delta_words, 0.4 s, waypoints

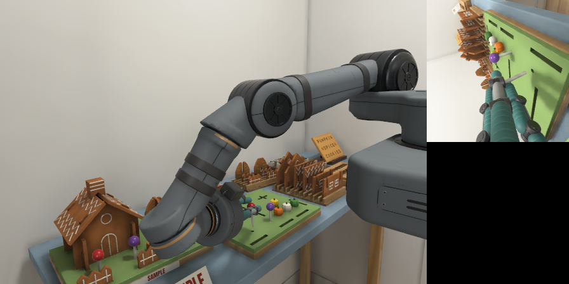R 77 290 644, 50 28 82, 30 83 -47, 20. Base. Camera 381, -1 19 98, 100 4 0

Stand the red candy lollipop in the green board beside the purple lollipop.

R right 2 down 6 near 2 tipaway 1 tipright 1 close 6
